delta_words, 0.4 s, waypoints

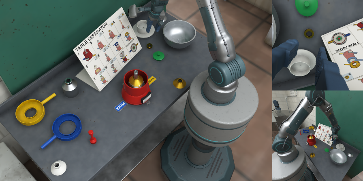R 73 1280 1329, -19 98 7, -95 -17 -26, 40. Base. Camera 1442, 0 82 57, 100 0 0

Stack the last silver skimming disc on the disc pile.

R right 38 down 48 away 140 tipaway 3 cw 8 tipleft 1 B500500500
